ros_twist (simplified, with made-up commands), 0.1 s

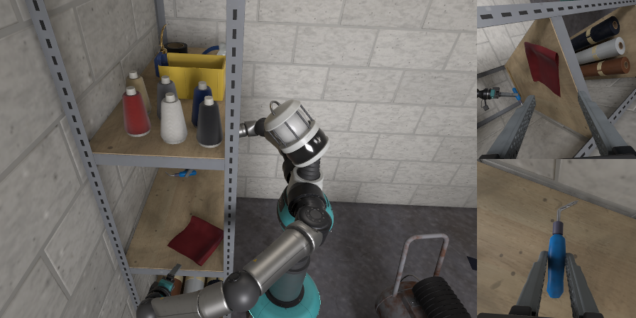R 505 -392 93, 50 11 -86, 27 -96 3, 26. L 445 205 129, -8 -81 -59, 28 55 -79, 64. Camera 246 769 1079, 0 -80 -61, -100 -3 4

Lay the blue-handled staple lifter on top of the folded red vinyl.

right_twist: {linear: {x: -0.070, y: 0.226, z: 0.018}, angular: {x: 0.02, y: -0.02, z: 0.15}}
right_gripper: {position: 0.000}
left_twist: {linear: {x: 0.000, y: 0.000, z: 0.000}, angular: {x: 0.00, y: 0.00, z: 0.00}}
left_gripper: {position: 0.064}
